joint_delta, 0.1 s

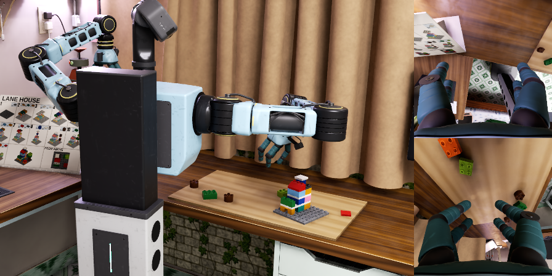R joints 83 84 -86 118 -80 68 59, 436 -287 896, 17 35 -92, -88 47 1, 40, tips 19 -28 131, 19 28 131, -19 28 131, -19 -28 131. L joints 127 62 -101 91 108 -112 120, 453 349 1106, 0 0 -100, 0 -100 0, 112, tips 19 66 131, 19 -66 131, -19 -66 131, -19 66 131. Torso joints 633. Base. Camera -1283 -651 1453, 91 32 -27, 33 -94 1

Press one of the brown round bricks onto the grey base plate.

R516461432611411411653501t500500500i500500500m500500500r500500500 L495500508499498496501500 T499 B500500500
